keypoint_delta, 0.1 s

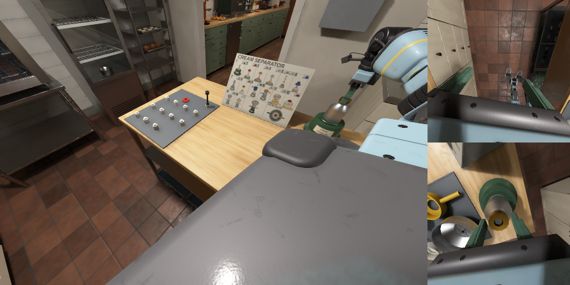R 572 329 552, 2 100 -1, 72 -1 69, 53. L -565 212 -43, 0 100 0, 77 0 64, 110. Base. Head -40 48. Camera 1372, 0 74 67, 100 0 0

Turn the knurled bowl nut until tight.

R500500500531499481469501519 L500500500 B500500500
